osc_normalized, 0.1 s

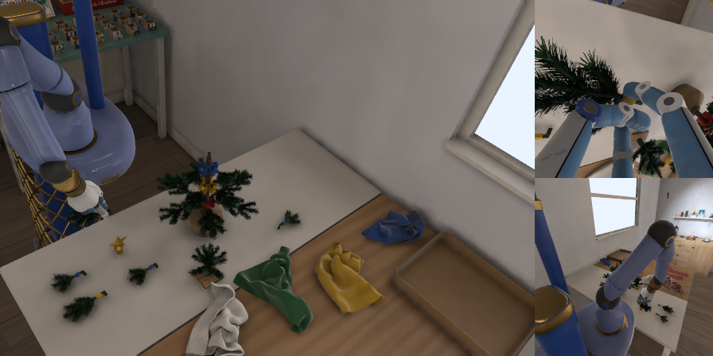R 328 -46 142, -5 39 -92, 33 88 35, 11, tips 0 20 119, 10 3 148, -10 3 148. Base. Camera 1255 -392 1211, -48 55 -68, 66 74 13

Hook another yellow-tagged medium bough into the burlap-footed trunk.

[-0.008, 0.161, 0.071, -0.096, 0.086, -0.136, 0.88, 0.000, 0.000, 0.000, 0.000, 0.000, 0.000, 0.000, 0.000, 0.000, 0.000, 0.000, 0.000]
